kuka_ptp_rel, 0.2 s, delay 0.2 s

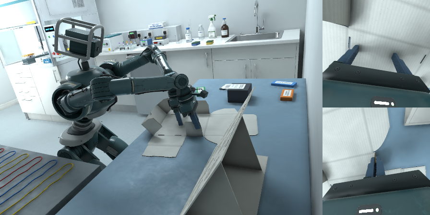R joints 112 27 -118 70 -76 69 -140, 621 -197 56, 27 -1 -96, -3 -100 0, 4. L joints 112 -1 -119 72 113 -68 63, 522 -38 16, 15 0 -99, -3 -100 0, 96. Torso joints 244. Base. Camera 791 -1139 546, -30 88 -37, 95 26 -15

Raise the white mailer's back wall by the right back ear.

R: PTP_REL {A1 3.21, A2 2.97, A3 -0.55, A4 7.91, A5 -2.14, A6 -0.90, A7 4.72}
R: GRIP(0.2)
L: PTP_REL {A1 0.14, A2 0.18, A3 0.00, A4 0.34, A5 -0.05, A6 0.11, A7 0.14}
L: GRIP(95.9)
